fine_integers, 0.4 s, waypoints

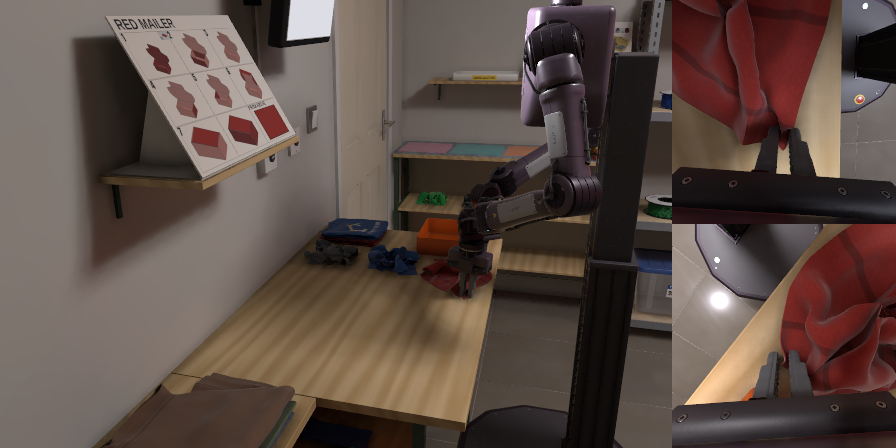R 235 -165 793, 3 3 -100, 70 71 5, 11. L 242 69 793, 5 -1 -100, -98 20 -5, 11. Base. Camera 82 1639 1512, 31 -90 -32, -95 -31 -2
23484,-16450,79315,11815,28924,682,1113,24241,6862,79315,-19716,24055,-554,1140,0,0,0

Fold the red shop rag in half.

23890,-16094,79093,11766,28841,992,124,24769,6792,79099,-19531,23952,-809,11,-2,17,1
